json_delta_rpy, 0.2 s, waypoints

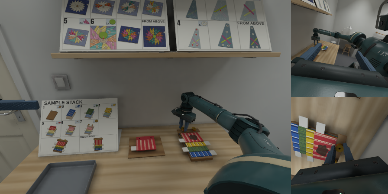R 455 -576 72, -2 1 -100, 100 2 -1, 25. L 397 61 414, -39 -92 -7, -92 39 3, 110. Base. Camera 106 -52 535, 76 -51 -39, -56 -83 0

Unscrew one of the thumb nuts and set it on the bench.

{"right": {"position": {"x": 0.0, "y": 0.0, "z": 1.1}, "rotation": {"roll": 0.2, "pitch": -0.1, "yaw": 10.6}, "grip": 0.17}, "left": {"position": {"x": 0.1, "y": 0.0, "z": 0.3}}, "base": {"forward": -0.1, "left": 0.1, "turn_left": 0.0}}
